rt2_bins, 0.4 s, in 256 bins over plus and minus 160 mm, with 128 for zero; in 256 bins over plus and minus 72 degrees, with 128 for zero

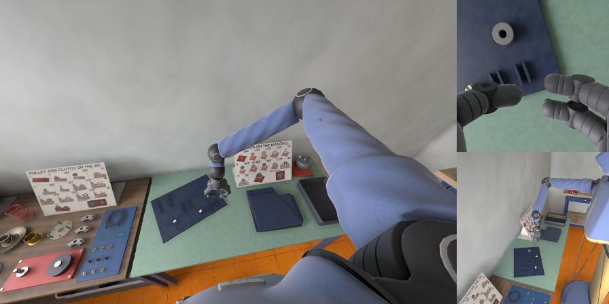R 634 -108 883, 5 3 -100, -12 -99 -4, 21, tips 0 -23 159, 15 21 160, -15 21 160. Base. Camera 137 -30 1733, 69 -21 -69, -29 -96 0

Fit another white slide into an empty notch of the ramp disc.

0 116 201 97 125 125 191 219 128 128 128 128 128 128 128 128 128 128 128 128
